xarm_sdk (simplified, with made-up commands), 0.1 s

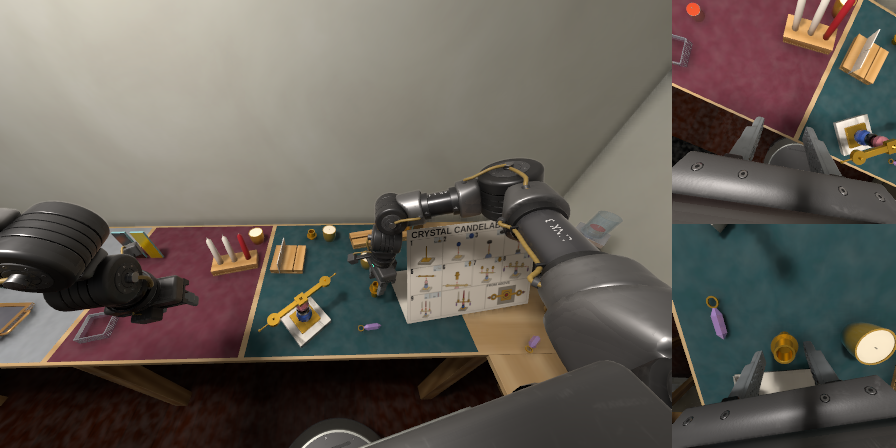R 488 -247 891, -1 0 -100, 100 3 -1, 53. L 456 259 1055, 34 0 -94, 0 -100 0, 55. Base. Camera 131 -21 1525, 71 -18 -68, -25 -97 0
right.set_servo_cartesian([488.1, -247.4, 891.1, -179.7, 0.0, 92.0])
right.set_gripper_position(412)
left.set_servo_cartesian([456.5, 259.4, 1054.8, 180.0, -19.9, -0.1])
left.set_gripper_position(421)
base.move(0.0, 0.0, 0.0)

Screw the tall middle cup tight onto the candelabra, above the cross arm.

right.set_servo_cartesian([488.3, -247.4, 878.4, -179.9, 0.0, 92.0])
left.set_servo_cartesian([456.1, 259.6, 1054.9, 179.9, -19.9, -0.1])
base.move(-0.1, 0.0, 0.0)
